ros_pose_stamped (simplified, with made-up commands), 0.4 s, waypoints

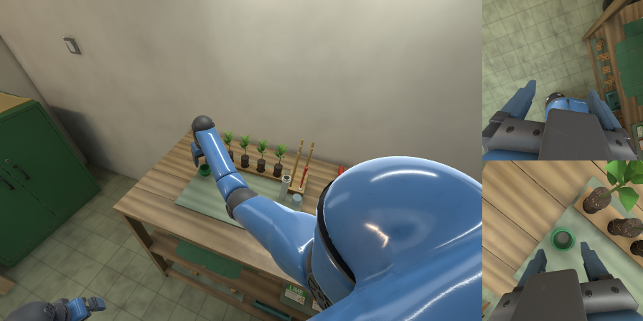R 719 -343 108, 25 -4 -97, -18 -98 0, 64. L 466 219 22, 26 0 -97, 0 -100 0, 94. Base. Camera 95 -51 737, 57 -46 -68, -62 -78 0
right_pose: {position: {x: 0.7187, y: -0.3427, z: 0.1084}, orientation: {x: 0.987, y: -0.090, z: 0.129, w: 0.010}}
right_gripper: {position: 0.0643}
left_pose: {position: {x: 0.4660, y: 0.2193, z: 0.0220}, orientation: {x: -0.991, y: 0.001, z: -0.130, w: 0.001}}
left_gripper: {position: 0.0940}
base: {forward: 0.0000, left: 0.0000, turn_left: 0.000}

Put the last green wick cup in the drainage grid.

right_pose: {position: {x: 0.7317, y: -0.3470, z: 0.0574}, orientation: {x: 0.987, y: -0.091, z: 0.133, w: 0.013}}
left_pose: {position: {x: 0.4660, y: 0.2192, z: 0.0221}, orientation: {x: -0.991, y: 0.001, z: -0.131, w: 0.001}}
